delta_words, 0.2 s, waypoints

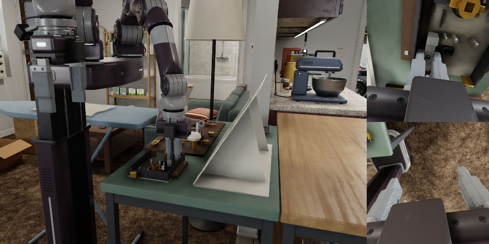R -233 105 564, 1 100 1, -20 1 -98, 94. L -25 329 838, 1 100 1, -96 0 29, 14. Base. Camera 352, 0 25 97, 100 -1 0

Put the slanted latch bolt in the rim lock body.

R right 0 L down 4 near 1 tipaway 0 close 14 B500500500
